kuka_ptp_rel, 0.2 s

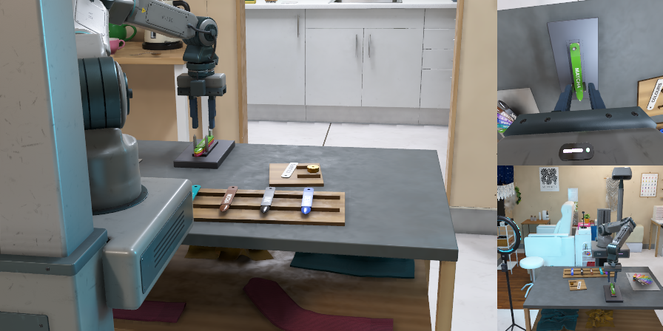R joints -27 69 -59 70 58 71 149, 703 -16 94, 0 0 -100, -2 -100 0, 31. Torso joints 566. Base. Camera -912 -427 508, 94 17 -30, 18 -98 -2

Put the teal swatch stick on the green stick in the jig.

PTP_REL {A1 -4.35, A2 -5.19, A3 -0.15, A4 13.67, A5 -0.15, A6 -5.14, A7 -6.84}
